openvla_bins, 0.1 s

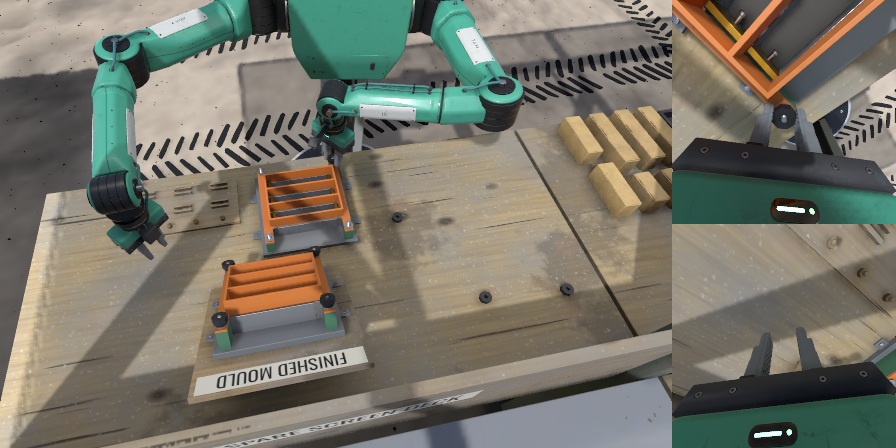R -416 55 949, -1 54 84, 56 -70 45, 31. L -9 -184 1158, -1 54 84, -76 -55 34, 27. Base. Camera 953, 1 -54 -84

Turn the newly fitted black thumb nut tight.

128 128 128 128 128 128 72 128 127 128 129 127 128 85 128 128 128
